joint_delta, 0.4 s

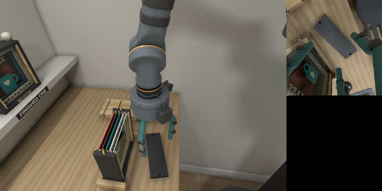R joints 53 -51 55 113 -4 15 -97, 487 -138 91, -1 0 -100, -100 -1 1, 106. Torso joints 912. Base. Camera 510 190 547, -1 -77 -64, -100 6 -5

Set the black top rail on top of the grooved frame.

R500498552485502450519500 B500500500
